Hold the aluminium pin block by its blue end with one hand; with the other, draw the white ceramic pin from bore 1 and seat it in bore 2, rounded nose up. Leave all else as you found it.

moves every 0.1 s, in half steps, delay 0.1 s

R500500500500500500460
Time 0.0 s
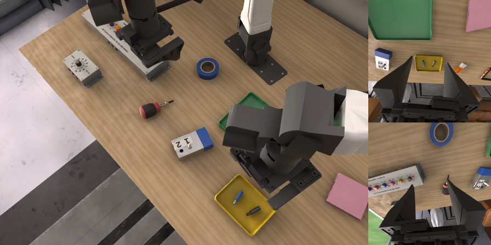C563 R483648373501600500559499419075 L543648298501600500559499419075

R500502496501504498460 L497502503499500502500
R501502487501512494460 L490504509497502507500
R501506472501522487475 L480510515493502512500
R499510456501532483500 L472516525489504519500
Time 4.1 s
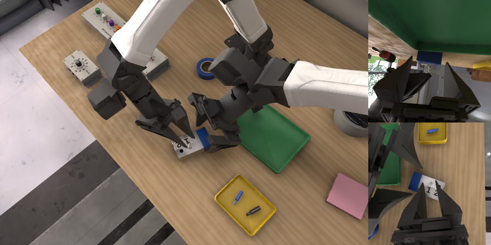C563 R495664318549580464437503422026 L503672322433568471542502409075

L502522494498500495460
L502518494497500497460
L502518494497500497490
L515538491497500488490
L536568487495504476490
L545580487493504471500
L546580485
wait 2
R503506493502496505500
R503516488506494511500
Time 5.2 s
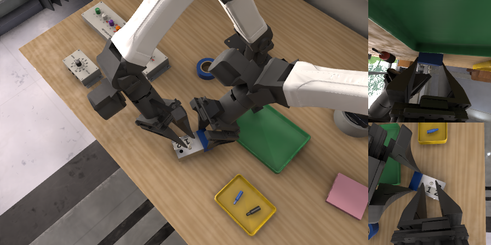C563 R495664318549580464437503422026 L503672322434569471542502409049

R502520490508492512500
R501518494508494512500
hold
hold
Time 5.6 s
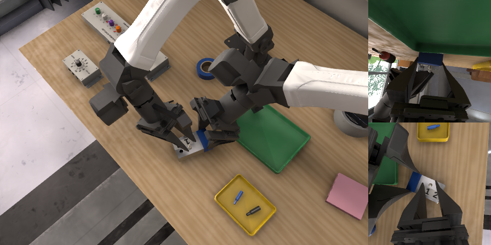C563 R496667316545583468440502420026 L503672322434569471542502409049

hold
R499502497501498503474
hold
R499502497
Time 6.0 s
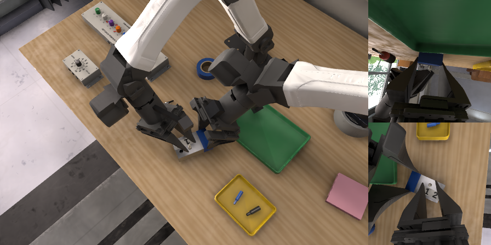C563 R496667316545584469440502420017 L503672322434569471542502409049

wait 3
R499488493494502498500
R499474491492502494500
R500464489489502495500
R502452490
R501448492492502499500
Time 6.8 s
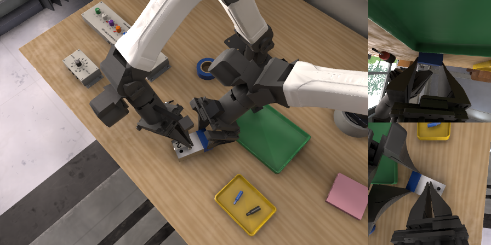C563 R496667317545584469440503420004 L503672322434569471542502409049

R501446494493500501500
R501450494496500505500
R496464494502500505500
R490486493508500508500
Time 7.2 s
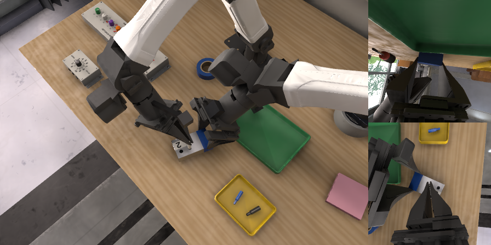C563 R496662316544584469440502420004 L503672322434569471542502409049

R484502491512500512500
R478510484514500517500
R475516483514500517500
R478518484511500516500
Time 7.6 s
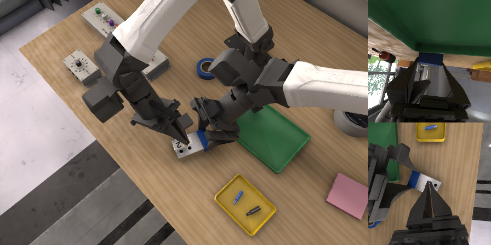C563 R493661315539588473440503420004 L503672322434569471542502409049

R485516489
hold
hold
hold
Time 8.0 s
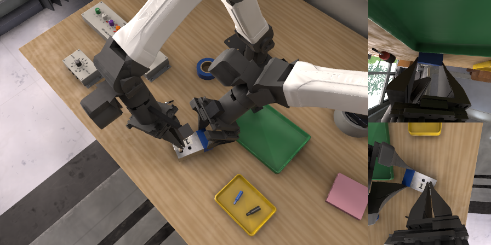C563 R491662314534591477440502420004 L503672322434569471542502409049

R496514498504500502500
R495522502504500500500
R496528505505500498500
R499530506506500496500
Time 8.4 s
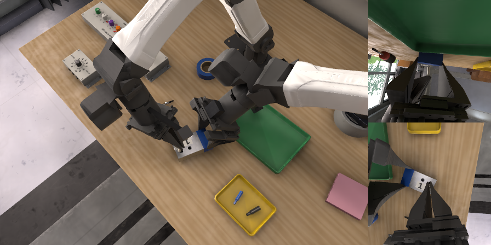C563 R490664314533592478440503420004 L503672322434569471542502409049

R502528505
R504528506507500494500
R503530508
R504532506507500494500
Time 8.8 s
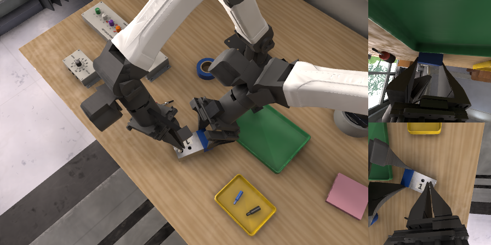C563 R491664314535591478439504421004 L503672322434569471542502409049

hold
hold
R496530509502498496500
R492534514495498491500
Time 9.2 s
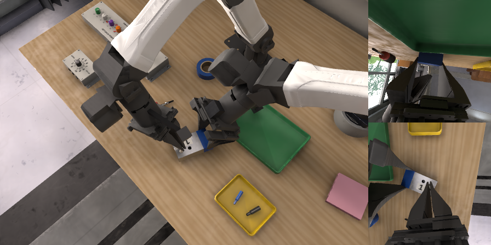C563 R491665314536591478439505421004 L503672322434569471542502409049

R487538516493498491500
R483544519498496490500
R484556522
R486568522
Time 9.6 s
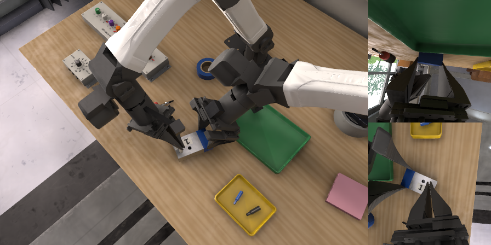C563 R490665315543586471440503420004 L503672322434569471542502409049

R487574520
R489574521
R489562521
hold
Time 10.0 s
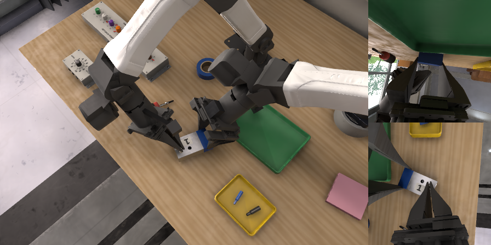C563 R490668315545584469440503420004 L503672322434569471542502409049

hold
R493542517510496507500 L523550488496502485500
R496524509506498502526 L506524492498500495522
R496520509 L503520493497500497500
L503522493498500495500
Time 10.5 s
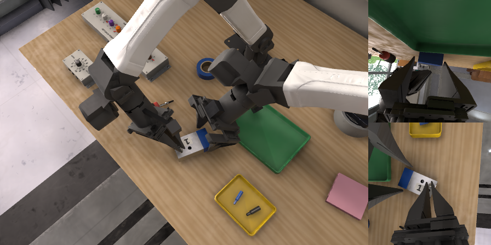C563 R490668315545584468439503421019 L503672322433568471542503409071

R494522508505498504500
R493516506 L505514493
R493494506504500506500 L506486502500500500500
R489472506506502511500 L509458510501502503500
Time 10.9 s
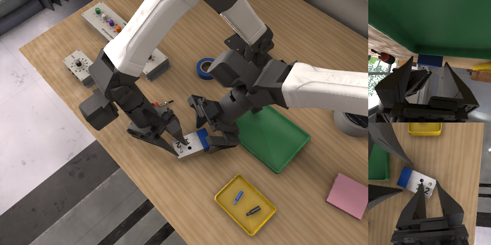C563 R490668315544584469440503420030 L503673322434569471542502409071

R475454513510504517500 L514434513
R457440525511506524500 L521412518502500505500
R440442537512504527500 L530396526
R430450551514504523500 L539390530
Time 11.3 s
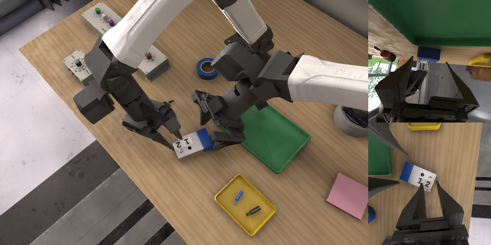C563 R486663318537589474438503422030 L506667323435570470542500409071

R425458559515504522500 L541402526
R423460563515502522500 L536422518
R420462564515502522500 L525448508502498505500
R423464563515502520500
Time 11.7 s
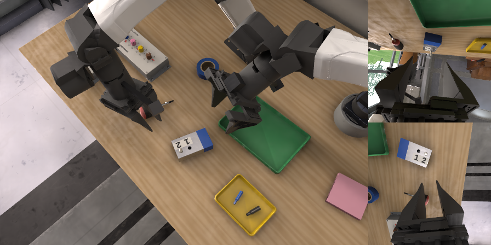C563 R474656327524595481436501423030 L513654327433569471542502409071

R432470556515504515500
R447478547512502512500
R467488531
hold
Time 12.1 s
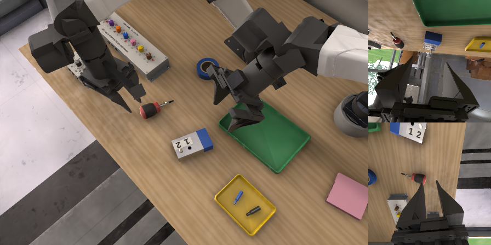C563 R463650336515598488435501424030 L513653327433568471542503409071

hold
R494502504
hold
hold
